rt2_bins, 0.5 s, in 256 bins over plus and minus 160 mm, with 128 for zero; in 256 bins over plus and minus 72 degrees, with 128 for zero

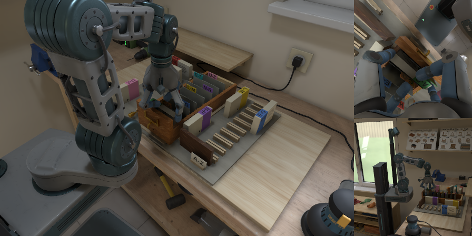R 382 -111 117, 0 1 -100, 16 99 1, 120, tips 0 -69 158, 21 0 124, 0 70 159, -21 0 124. Base. Camera -105 -494 604, 63 42 -65, 57 -82 2

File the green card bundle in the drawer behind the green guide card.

0 128 129 125 128 128 128 88 128 118 128 128 128 128 128 138 128 128 128 128 128 128 128
